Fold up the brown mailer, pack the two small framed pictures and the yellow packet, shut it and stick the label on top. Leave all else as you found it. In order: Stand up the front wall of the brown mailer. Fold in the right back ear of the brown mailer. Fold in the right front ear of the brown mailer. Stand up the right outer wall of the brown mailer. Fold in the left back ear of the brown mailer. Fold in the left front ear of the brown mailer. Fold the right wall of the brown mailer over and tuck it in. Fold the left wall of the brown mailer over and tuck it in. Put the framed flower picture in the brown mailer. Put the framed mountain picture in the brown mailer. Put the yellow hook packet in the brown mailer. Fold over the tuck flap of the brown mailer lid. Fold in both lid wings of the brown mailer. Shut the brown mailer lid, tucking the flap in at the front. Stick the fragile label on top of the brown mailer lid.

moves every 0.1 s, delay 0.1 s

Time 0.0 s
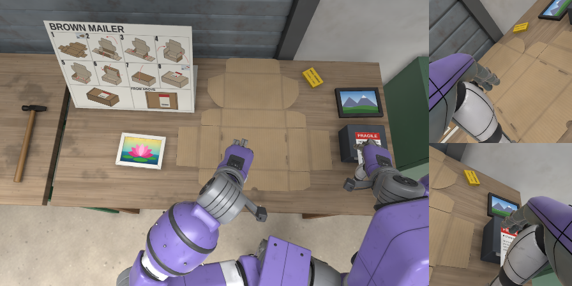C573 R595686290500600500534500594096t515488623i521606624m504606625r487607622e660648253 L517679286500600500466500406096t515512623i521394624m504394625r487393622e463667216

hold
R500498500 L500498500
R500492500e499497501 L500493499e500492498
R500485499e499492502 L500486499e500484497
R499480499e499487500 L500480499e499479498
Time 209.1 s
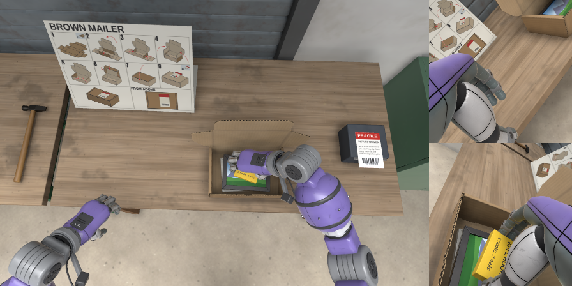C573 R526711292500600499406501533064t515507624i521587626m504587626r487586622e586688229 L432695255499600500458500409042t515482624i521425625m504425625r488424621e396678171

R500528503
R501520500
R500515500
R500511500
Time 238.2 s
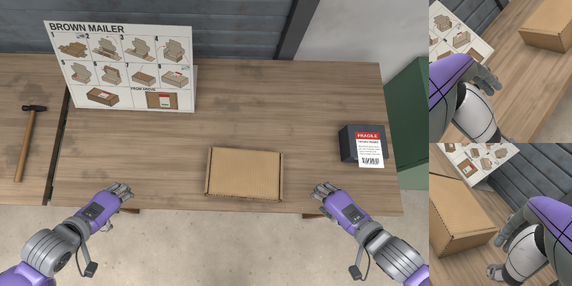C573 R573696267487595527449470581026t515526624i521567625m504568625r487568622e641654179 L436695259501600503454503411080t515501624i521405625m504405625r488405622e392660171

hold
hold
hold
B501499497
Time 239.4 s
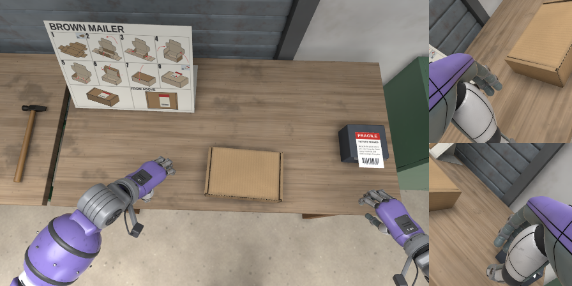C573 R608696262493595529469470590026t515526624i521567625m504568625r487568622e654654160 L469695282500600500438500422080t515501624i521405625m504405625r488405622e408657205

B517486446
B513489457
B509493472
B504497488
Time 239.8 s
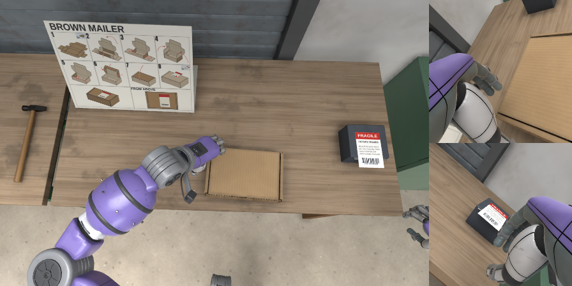C573 R634697253498596530484470594026t515526624i521567625m504568625r487568622e661654145 L499695296500600500425500434080t515501624i521405625m504405625r488405622e426657231

hold
hold
hold
hold
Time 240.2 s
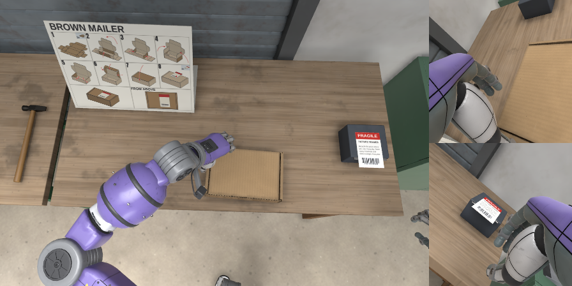C573 R636696251499596530486470595026t515526624i521567625m504568625r487568622e662654143 L503695297500600500424500435080t515501624i521405625m504405625r488405622e429657234

hold
hold
hold
R497505510507502500500
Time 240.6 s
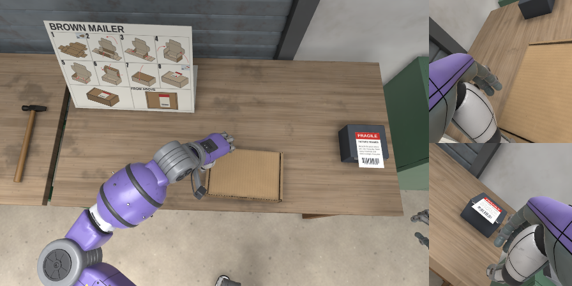C573 R637696251499596530486471595026t515526624i521567625m504568625r487568622e662654143 L503695297500600500424500435080t515501624i521405625m504405625r488405622e429657234

R493511519515503501500
R490513521517502502500
R489512520516502501500
R489511520516502501500
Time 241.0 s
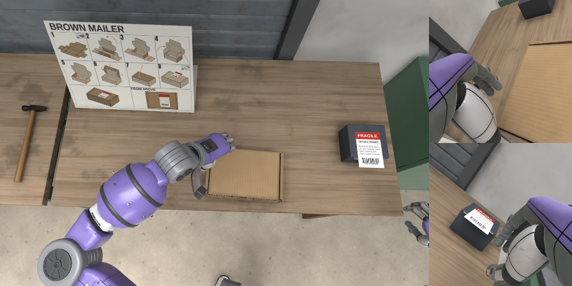C573 R634700260499588548490452587026t515526624i521568625m504568625r487568622e663657146 L503695297500600500424500435080t515501624i521405625m504405625r488405622e429657234

R490511521517502501500
R490513522518503501500
R489513524519503502500
R488514527521503502500
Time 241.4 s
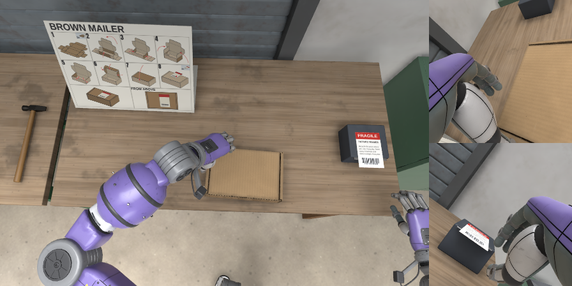C573 R629705270499573568494432573026t515526624i521568625m504568625r487568622e662668152 L503695297500600500424500435080t515501624i521405625m504405625r488405622e429657234

R487516529523503501500
R488518530523504501500e462571517
R489518529522505502500e461558523
R490512520516503501500e473535520
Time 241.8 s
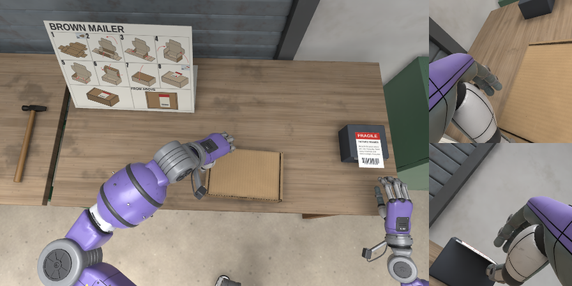C573 R624712283501547588500412547026t515526624i521568625m504568625r487568622e651696159 L503695297500600500424500435080t515501624i521405625m504405625r488405622e429657234

R493504508508501500500
R499500501502500500500
hold
hold
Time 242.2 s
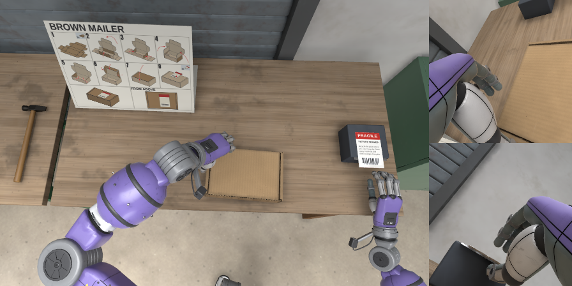C573 R622713287502537593501407537026t515526624i521568625m504568625r487568622e644705164 L503695297500600500424500435080t515501624i521405625m504405625r488405622e429657234

R500500508
R500500518
R500501521
R500501520
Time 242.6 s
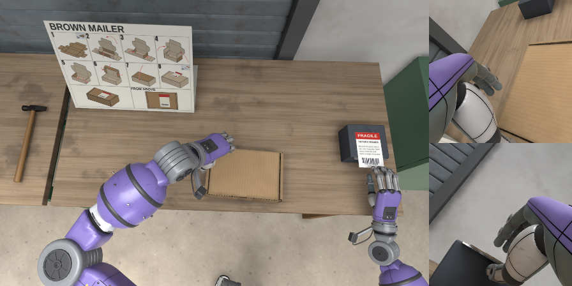C573 R622714292502537593501407537026t515526624i521568625m504568625r487568622e643706167 L503695297500600500424500435080t515501624i521405625m504405625r488405622e429657234

R500501515
R500501510
R501500506
hold
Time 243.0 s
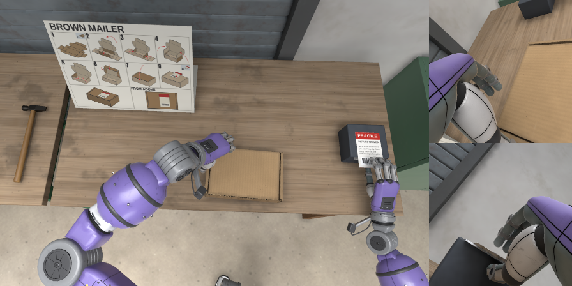C573 R622714298502537593501407537026t515526624i521568625m504568625r487568622e640707173 L503695297500600500424500435080t515501624i521405625m504405625r488405622e429657234

hold
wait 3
R500500499
hold
hold
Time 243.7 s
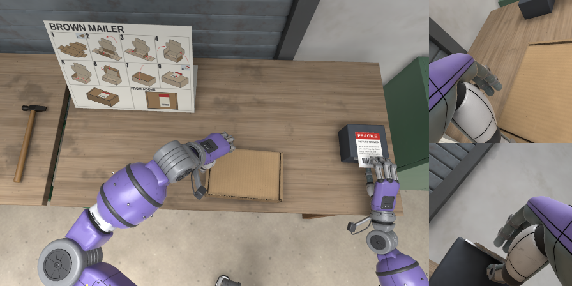C573 R622714298502538593501407538026t515526624i521568625m504568625r487568622e640707174 L503695297500600500424500435080t515501624i521405625m504405625r488405622e429657234

Rt500501500m500499500r500499500 Lt500498500i500502500m500501500r500501500
Rt500505500i500497500m500495500r500495500 Lt500494500i500506500m500505500r500505500
hold
Rt500504500i500497500m500495500r500495500 Lt500494500i500506500m500505500r500505500
Rt500504500i500497500m500495500r500495500 Lt500495500i500506500m500505500r500505500
Ri500497500m500495500r500495500 Lt500495500i500506500m500505500r500505500
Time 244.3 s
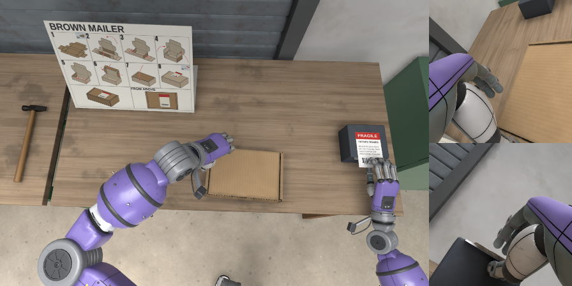C573 R622714298502537593501407537018t515531624i521565625m504563625r487563622e640707174 L503695297500600500424500435069t515495624i521412625m504410625r488410622e429657234

Rt500504500i500497500m500495500r500494500 Lt500495500i500505500m500505500r500505500
Rt500504500i500497500m500495500r500494500 Lt500495500i500505500m500505500r500505500
Rt500504500i500497500m500495500r500494500 Lt500495500i500505500m500505500r500505500
Rt499504500i500496500m500495500r500494500 Lt500496500i500505500m500505500r500505500
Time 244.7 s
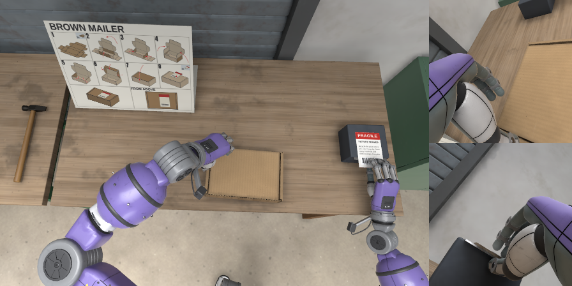C573 R622714298502537593501407537009t516535624i521561625m504557625r487556622e640707174 L503695297500600500424500435056t515489624i521418625m504416626r488416622e429657234

Rt499504500i500496500m500495500 Lt500496500i500505500m500505500r500505500
Rt500504500i500496500m500500499 Lt500496500i500505500m500505500r500505500
Rt500499500i500496500m500501499r501499499 Lt500496500i500505500m500505500r500505500
Ri500496500 Lt500496500i500505500m499505500r500505500
